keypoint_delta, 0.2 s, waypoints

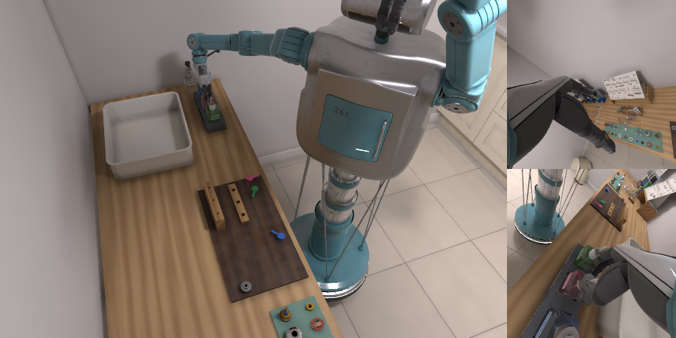R -208 1010 1358, -3 98 19, 16 19 -97, 41, tips 15 19 124, 24 75 125, 6 75 126. L 214 266 556, -9 98 -16, 46 19 87, 96, tips 15 12 123, 21 -106 124, 4 -106 125. Base. Camera 1133, 0 75 66, 100 0 0

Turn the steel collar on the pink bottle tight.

R500498502503502487497498513t500507500i500493500m501492499 L500501500 B501500500
